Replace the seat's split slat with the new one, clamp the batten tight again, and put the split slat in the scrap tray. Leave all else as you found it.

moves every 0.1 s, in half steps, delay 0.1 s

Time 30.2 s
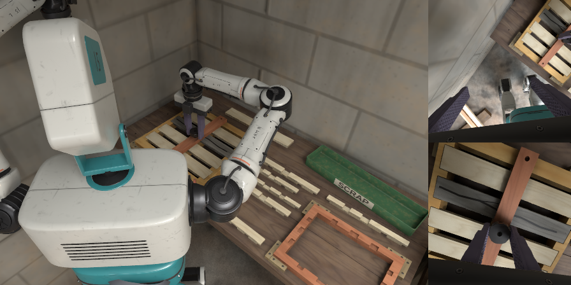C543 R478699471500600500595500470041e539632427 L400626449500600500600500505128e361582388

R500500500500382500500e499506503
R500500500500382500500
R500500500500390500510
R500500500500430500508
hold
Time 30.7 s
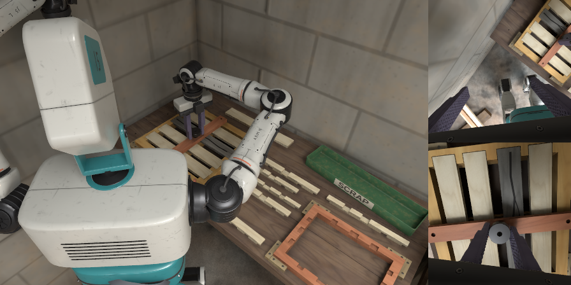C543 R478699471500600500574500567041e539634428 L400626449500600500600500505128e361582388

hold
R500500500500500500500
hold
hold
hold
R500500500500550500500
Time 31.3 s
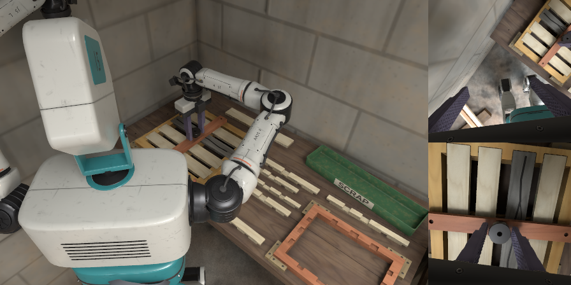C543 R478699471500600500571500571049e539634428 L400626449500600500600500505128e361582388

R500500500500598500500e498486496
R500500500500616500500
R500498500500618500500
R500498500500618500500
R500500500500618500500
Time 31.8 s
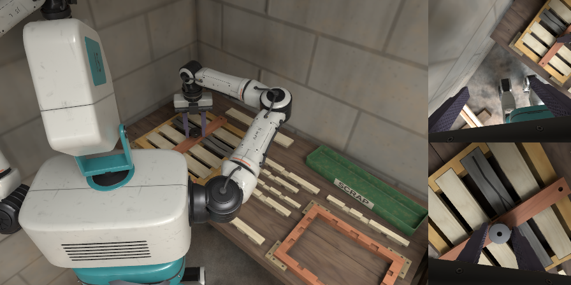C543 R478699471500600500599500487049e539631427 L400626449500600500600500505128e361582388

R500500500500618500500e498484496
R500500500500618500500
R500500500500616500500
R498500501501616502500
R500500500500618500500e498486496
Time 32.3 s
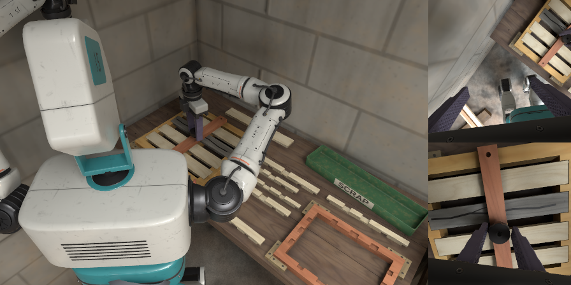C543 R478699472500600500532500405049e538628427 L400626449500600500600500505128e361582388

R502500499500618500500
R500500500502618499500
R499500498500618500500e495482496
R500500500500616500500
R499498503501616502500
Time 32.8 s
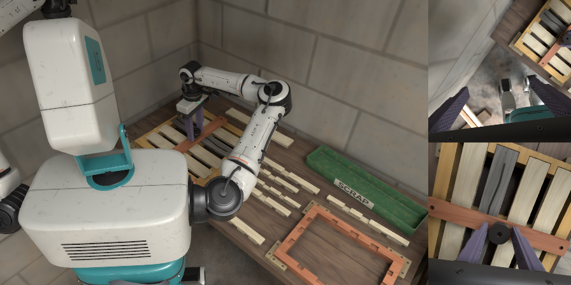C543 R478699471500600500429500430049e537624426 L400626449500600500600500505128e361582388

R500500500501618502500e494480494
R502500499500618500500
R500500500500618500500
R500500500500618500500
R500500500500616500500
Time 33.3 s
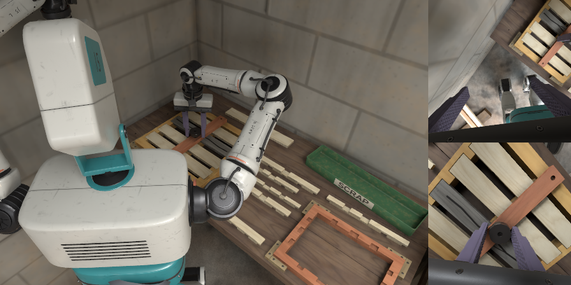C543 R478699472499600500406500533049e536619424 L400626449500600500600500505128e361582388

R500500500499616498500e486476496
R500500500500618500500
R500498500500610500460
R500500500500568500460
R498500501500524500460
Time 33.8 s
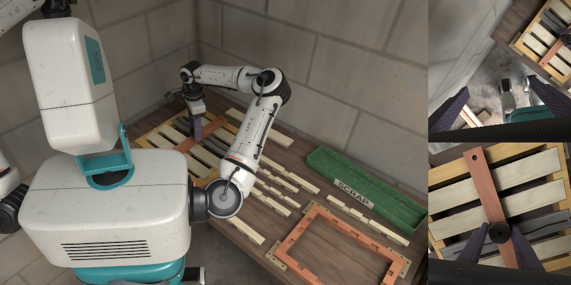C543 R478699471500600500480500598049e533614423 L400626449500600500600500505128e361582388

hold
R500500500500500500460
R500500500500500500490
R500500500500492500490
R500498500500450500490
